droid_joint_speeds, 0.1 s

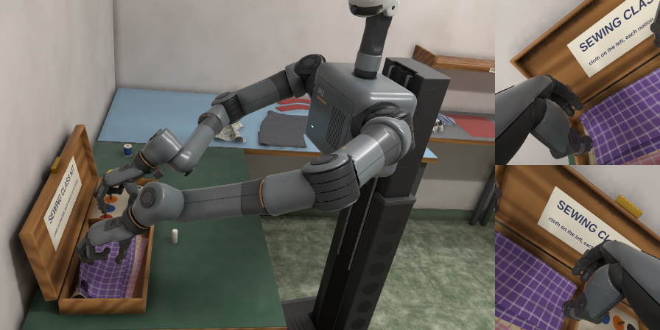R joints 56 25 -62 79 21 -71 79, 697 -12 922, 10 6 -99, 98 -18 9, 43, tips 17 17 123, 26 77 124, 6 77 125, -13 41 66. L joints 76 56 -96 84 54 -28 63, 729 179 921, 7 -9 -99, -98 17 -9, 44, tips 17 -17 123, 26 -77 125, 6 -77 124, -13 -41 66. Torso joints 685. Camera 715 984 1625, -31 -82 -48, -95 29 12

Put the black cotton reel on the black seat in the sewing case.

[0.03, 0.21, -0.02, 0.48, 0.27, -0.30, 0.10, 0.52, -0.001, -0.016, 0.000, -0.004, 0.019, 0.000, 0.000, 0.019, -0.010, 0.000, 0.000, 0.000, 0.04, 0.34, 0.03, 0.48, -0.02, -0.14, 0.08, 0.52, -0.001, 0.020, 0.000, -0.004, -0.019, 0.000, 0.000, -0.024, 0.001, 0.000, 0.000, 0.000, -0.020]
